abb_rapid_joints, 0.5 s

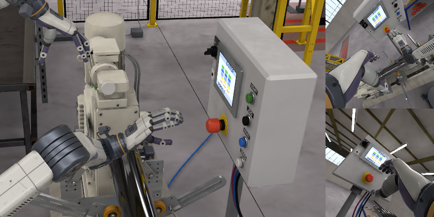R joints 123 -13 -132 87 -164 90 -48, 668 120 1422, 97 0 -24, 24 0 97, 73, tips 15 3 124, 21 91 125, 4 91 125, -12 91 122, -28 93 108. L joints 0 135 52 99 125 -89 42, 381 241 1599, 0 0 -100, -100 0 0, 96, tips 15 12 123, 21 -106 124, 4 -106 125, -13 -107 122, -28 -104 102. Torso joints 886. Camera 337 -1044 2209, 21 83 -51, 97 -22 5
T_ROB_R: MoveAbsJ [123.1,-13.0,-131.7,86.8,-163.8,89.9,-47.7], vmax, fine, tool0;
T_ROB_R: g_MoveTo 72.7;
T_ROB_R: Set_thumb [15.1,3.0,124.1];
T_ROB_R: Set_index [20.8,90.9,125.3];
T_ROB_R: Set_middle [3.9,90.6,125.1];
T_ROB_R: Set_ring [-12.4,91.0,121.8];
T_ROB_R: Set_little [-27.7,92.7,108.0];
T_ROB_L: MoveAbsJ [0.1,134.6,52.2,99.3,124.6,-89.5,41.5], vmax, fine, tool0;
T_ROB_L: g_MoveTo 96.0;
T_ROB_L: Set_thumb [15.0,12.0,123.1];
T_ROB_L: Set_index [21.1,-105.6,124.2];
T_ROB_L: Set_middle [4.0,-106.2,125.3];
T_ROB_L: Set_ring [-12.6,-106.9,121.5];
T_ROB_L: Set_little [-28.2,-104.4,102.2];
Set_torso [885.7];

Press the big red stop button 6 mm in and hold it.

Stop;
